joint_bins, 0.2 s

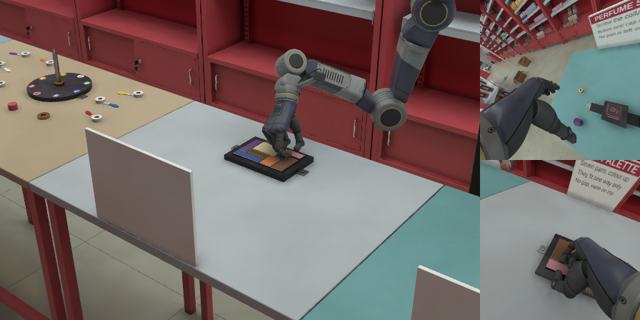R joints 71 21 -14 95 46 -97 -26, 383 -443 835, 6 37 -93, 98 -18 0, 10, tips 18 29 107, 18 63 108, 7 45 63, -10 43 56, -22 41 51. L joints -28 81 53 95 -66 -92 -20, 539 329 1088, 3 0 -100, -81 -58 -2, 96, tips 15 12 123, 21 -106 124, 4 -106 125, -13 -107 122, -28 -104 102. Torso joints 546. Base. Camera 1800 213 1695, -76 -43 -49, -49 87 -2

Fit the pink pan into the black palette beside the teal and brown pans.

128 128 128 128 128 128 128 21 128 124 129 127 132 130 128 128 128 128 128 128 128 128 128 128 128 128 128 128 128 128 255 128 128 128 128 128 128 128 128 128 128 128 128 128 128 128 128 128 128 128
